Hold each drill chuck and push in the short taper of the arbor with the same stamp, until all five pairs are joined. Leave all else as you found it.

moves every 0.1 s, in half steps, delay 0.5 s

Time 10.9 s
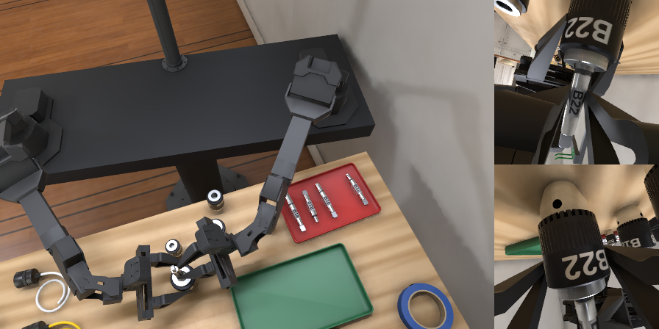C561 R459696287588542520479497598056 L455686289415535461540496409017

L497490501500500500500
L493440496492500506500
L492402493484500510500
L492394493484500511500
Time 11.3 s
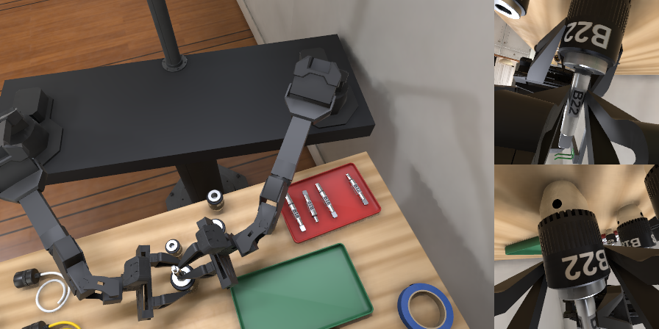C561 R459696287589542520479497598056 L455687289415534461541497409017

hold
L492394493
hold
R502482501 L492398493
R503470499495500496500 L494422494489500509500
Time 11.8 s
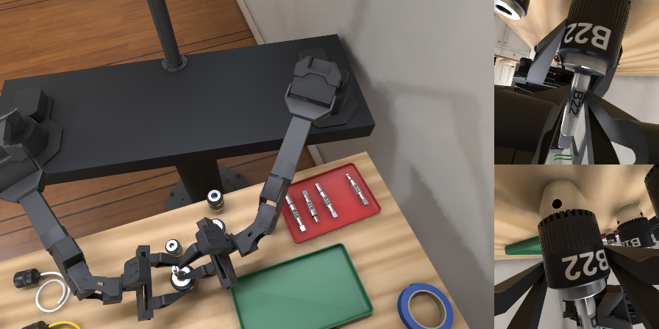C561 R459696287589542520479497598056 L455687289415535461541497409017

R504456499494500494510 L495444496492500506522
R504454499 L497450497
L497452497492500504500
R504452499
R503450499 L498450499
R499442497 L511440504
R493432496492500491500 L528428511494498504500
R484424492 L562424529507496504500
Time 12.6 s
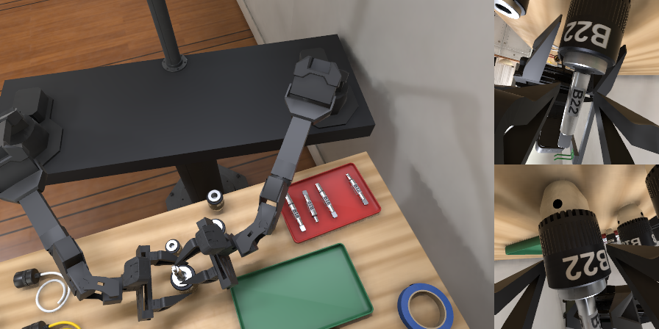C561 R459696287589542520480497598066 L455686289415535461541497409039

R474414489 L595428544524494504500
R463406486 L617448555552492500500
R454400485494504494500 L625468562577490498500
R451398496496510499500 L618482564589488492500
R456396513499518502500 L609486565590488483500
R478406541500522506500 L603492566587482472500
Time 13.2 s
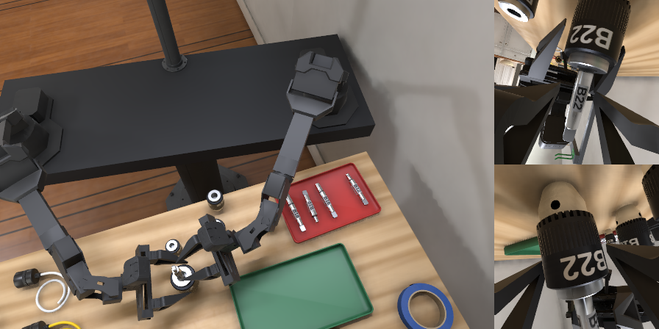C561 R459696287589542520479497598066 L457685292415536462540499409039

R505422569501522509500 L601496565586478463500
R532440588499518508500 L597502557582472456500
R551456599497516508500 L594512552578468448500
R557464597494516504500 L591514549573462440500
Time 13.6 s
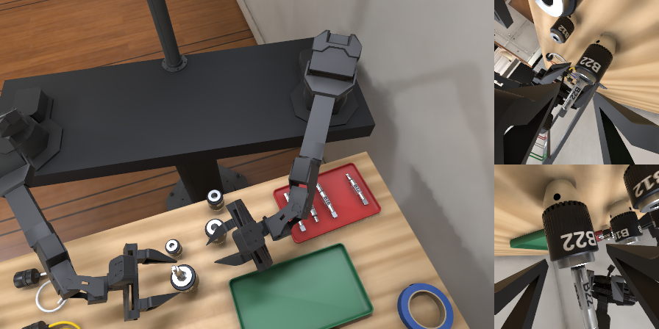C561 R453690286589542519480496598066 L475685301417550475546535419039

R551468587492516504500 L587514550568460434500
R545468574491514501500 L585516549561456430500
R538466563490510499500 L583514548555454428500
R533464553491506497500 L588516552551456428500
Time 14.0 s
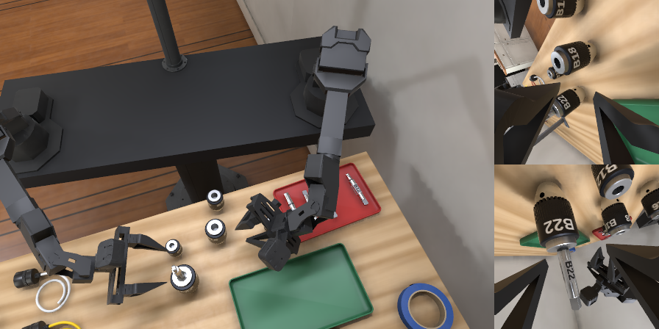C561 R450684293587548510493492599066 L491691313430571500564562454039

R526460542 L591518555547458435500
R521458532 L579506547532468454500
R516456522496500494500 L564496536520478473500
R510454514 L542488520
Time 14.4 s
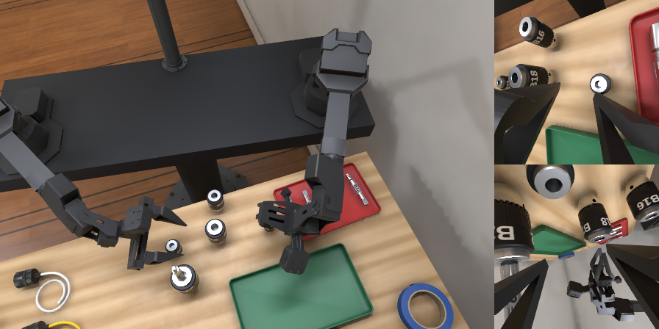C561 R458686307585553503502492600066 L505696322456587521589545498039

hold
L510474501496496499500
hold
hold
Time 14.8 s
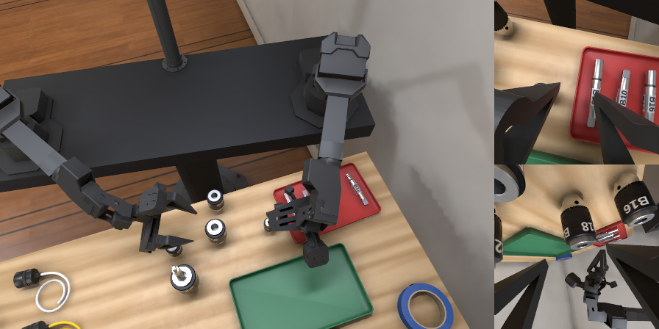C561 R462688314584554499504494600066 L519700331482590539596507528039

R514464502 L503488497496498501500
R523476499495498490500 L503504497497500501500
R539490498495498484500 L503520497
R551504498495498477500 L504536499499498502500
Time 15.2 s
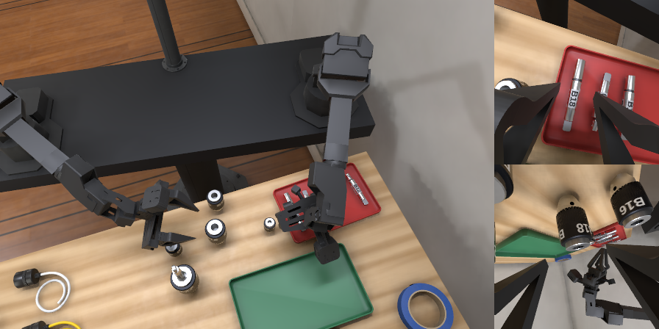C561 R463688315584555500504494600066 L524702334485588544594500533039

R562514497496500473500 L504550499
R566516497496502473500 L504554499
R562510497 L505546497
R551500500 L503532497
R538488500499500491500 L503518497
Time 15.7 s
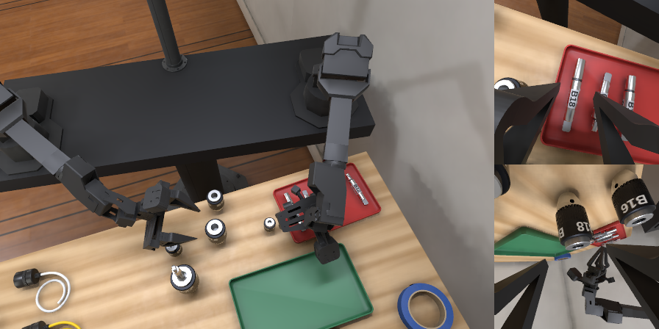C561 R464689315585553500504495600066 L524703334485589544594500533039

R528478499 L501508498
R520474498 L501502498
hold
R512470502
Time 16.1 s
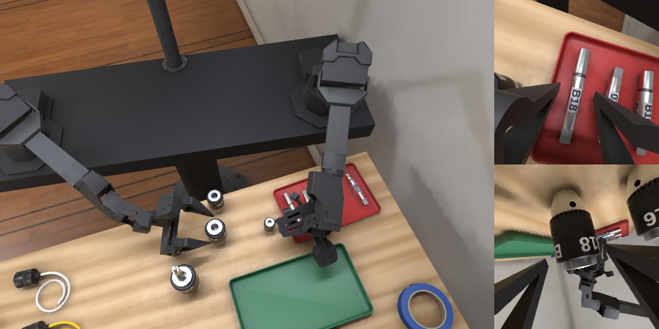C561 R472696314589545499503496600066 L524712334484588544594500534039

R512468502498500493460 L501494498497500501462
R512468502498500493460
R511468504498500493460
R510470501497500495490
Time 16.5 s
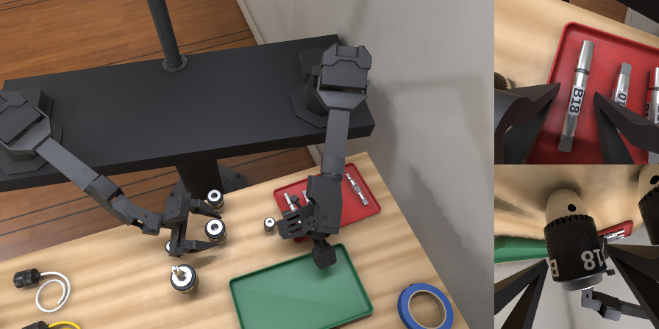C561 R476699314590543499504495600066 L524715334484588544594500534039

R508468501497500495490 L501488496
R506464500496500494490 L501468492495500503500
R504460499 L499442485491498501500
R503458499 L499418485
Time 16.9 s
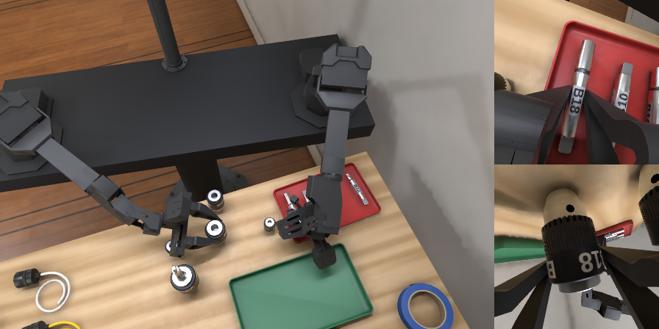C561 R476699314590543499504495600049 L524716334484588544594500534016

L497398482
L499398483
L498412487
L498432487
L498446487
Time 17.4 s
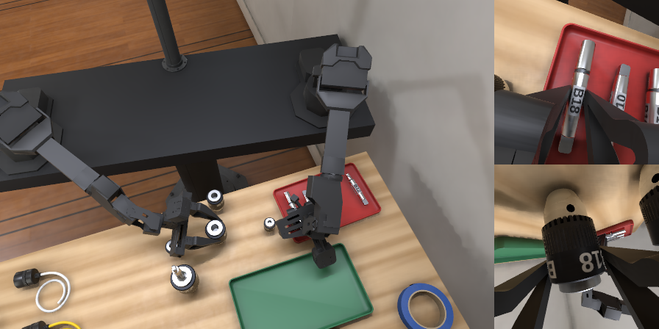C561 R476699314590543499504495600049 L524715334484588545594499534016

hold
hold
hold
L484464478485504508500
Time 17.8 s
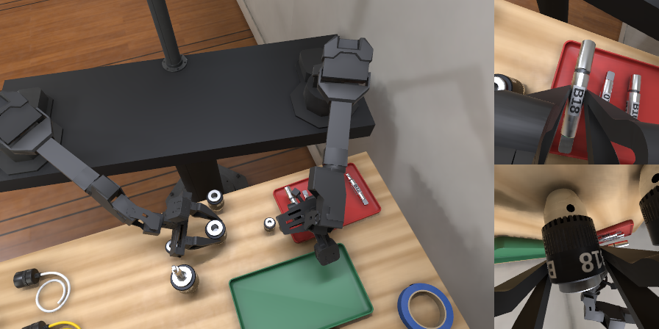C561 R476699314590543499504495600049 L524705334484588545594499534016

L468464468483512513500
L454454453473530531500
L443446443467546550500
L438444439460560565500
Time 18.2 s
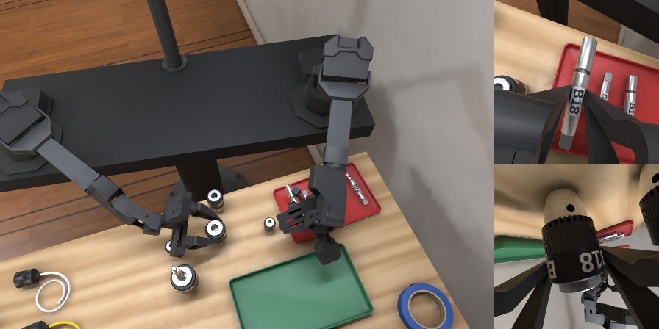C561 R476699314590543499504495600049 L524704334484588545594499534016

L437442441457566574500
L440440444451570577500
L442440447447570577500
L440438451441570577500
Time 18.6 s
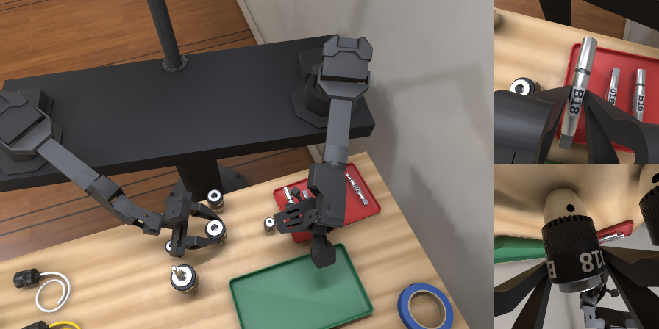C561 R476699314590543499504495600049 L521701330480589540596510525016

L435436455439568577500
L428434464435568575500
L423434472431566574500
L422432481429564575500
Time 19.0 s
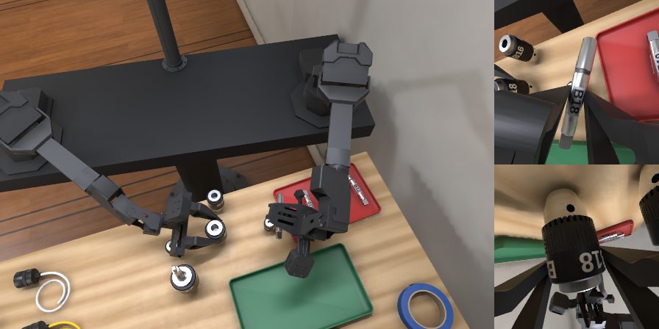C561 R476699314590543499504495600049 L511695323460585533586548481016

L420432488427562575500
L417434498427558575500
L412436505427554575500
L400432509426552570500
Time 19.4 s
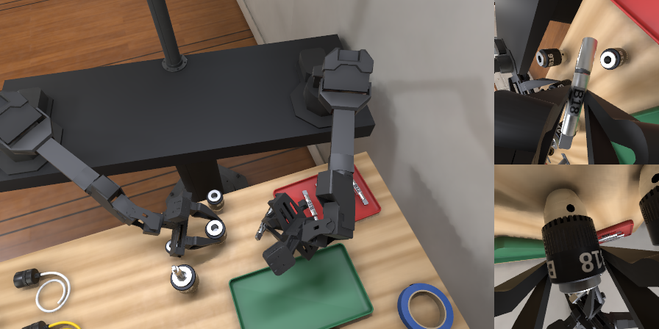C561 R476699314590543499504495600049 L501689317439574529544562435016

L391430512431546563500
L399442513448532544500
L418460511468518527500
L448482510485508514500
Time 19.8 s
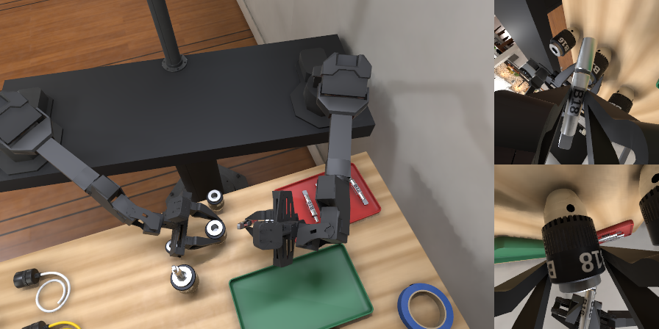C561 R476699314590543499504495600049 L490683316423557528494538408016

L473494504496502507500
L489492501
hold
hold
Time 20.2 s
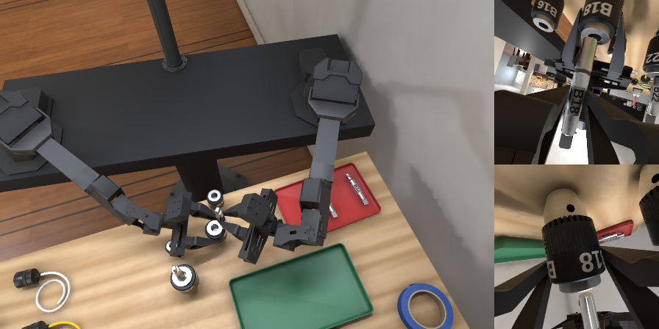C561 R476699314590543499504495600049 L475677318415542532465501406016

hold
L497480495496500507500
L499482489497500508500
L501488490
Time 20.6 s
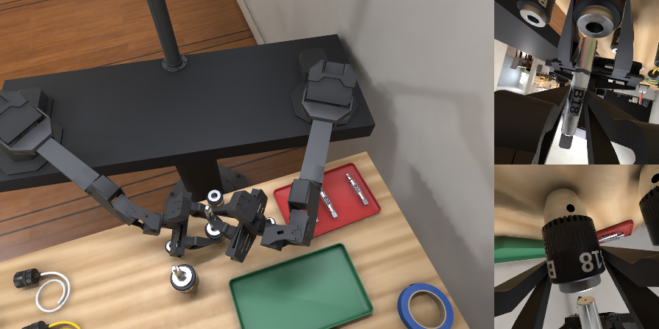C561 R476699314590543499504495600049 L471679319415541533464498407016

L503490492498498506500
L503488492
L502490494
L502494494
L501498496
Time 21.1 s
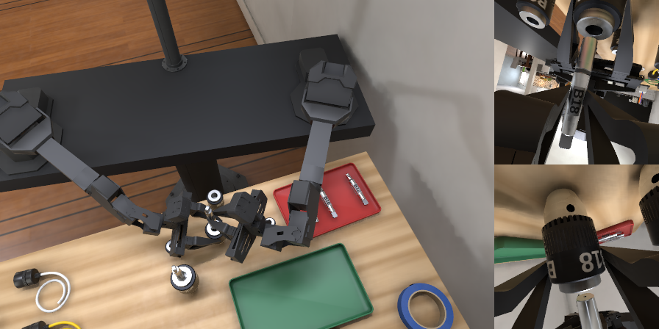C561 R476699314590543499504495600049 L471680319415540533463499407016

L501502496
L501508496
hold
hold
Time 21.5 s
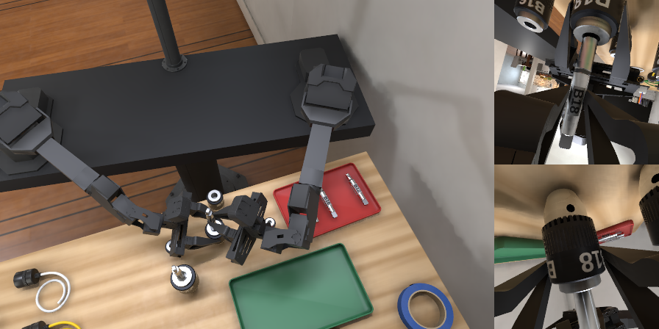C561 R476699314590543499504495600049 L471682319414540533463499407016

L499486496
hold
R505458497 L499486496
R505460497 L499490496
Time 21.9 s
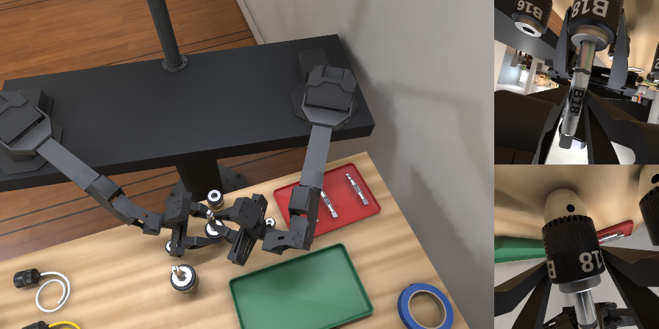C561 R476699314590543499504495600049 L471684318414539533464499407016

R505462497 L499498496
R504472499497500495500 L499508497
R504482501 L498516499497500501500
R502484501499500497500 L502532501499500496500
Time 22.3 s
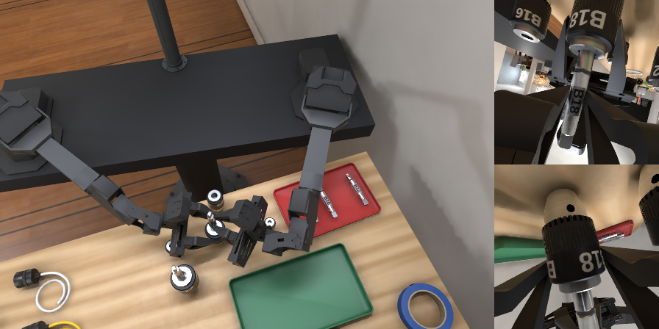C561 R476699314590543499504495600049 L471686319414539533464499407016

L508548503501500490500
L513566506504500487500
L516586509506500481500
L518590510
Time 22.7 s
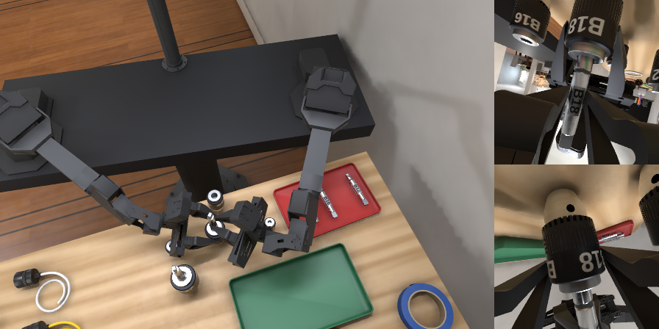C561 R476699314590543499504495600049 L471688319414539533464499407016

L516582508
L509538503503500491500
L503488499497500501500
L497452495492500506500
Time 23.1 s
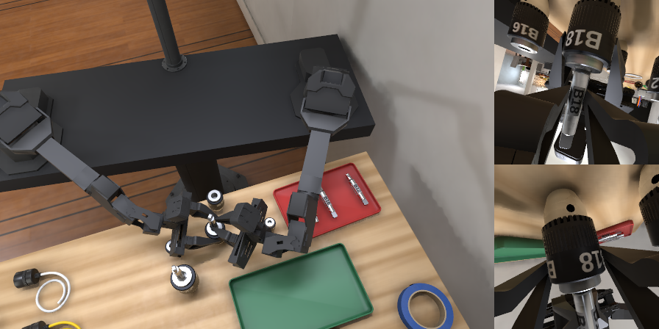C561 R476699314590543499504495600049 L471690319414539533464499407016

L494422492486500510500
L495416490485500512500
hold
L493416489
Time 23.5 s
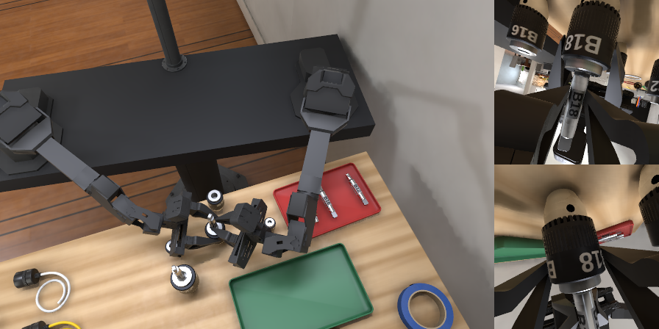C561 R476699314590543499504495600049 L471691319414539533464500407017

hold
R503482499499500497500 L493420489
R504470499497500495500 L496440492489500509500
R507458498496500492517 L497462495492500506522
R507454498 L497466495492500504500
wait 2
R505454497 L502466494
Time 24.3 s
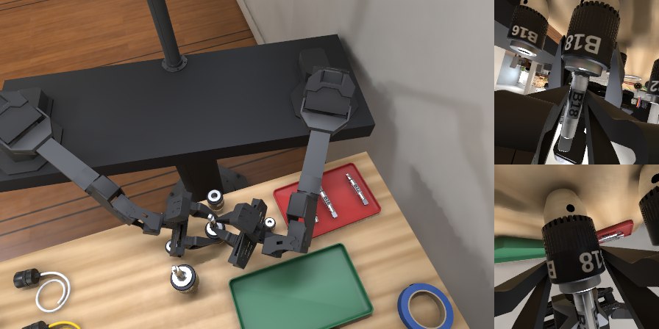C561 R476699314590543499504495600049 L471691319415540533464500407017

R501446496494500492500 L512450489491498503500
R496438494 L528436484491496503500
R489432494 L568430487502488494500
R481426494 L605432495514476484500
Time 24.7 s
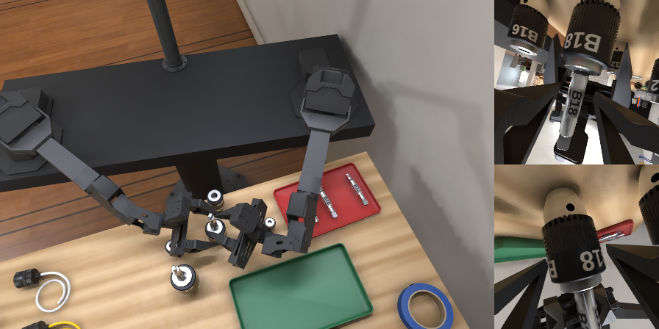C561 R476699314590543499504495600066 L471691319414540533464499407039

R473420491 L635450511535464465500
R463416490 L645470527550456449500
R455414489492500491500 L639486538560452440500
R444412490492496491500 L630494545562450434500
R435416487492490491500 L623498547561448432500
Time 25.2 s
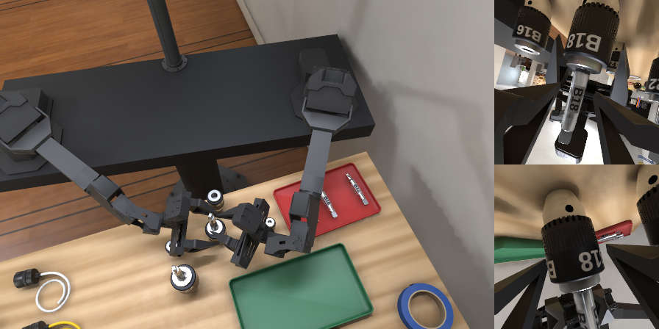C561 R476698315590543499504494600066 L474689318415540533465501406039

R426418482492482491494 L623498547557444430500
R423422472490476491500 L623500547555442430500
R423430466489472490500 L623500547551438428500
R424454462490470492500 L623502547547436427500
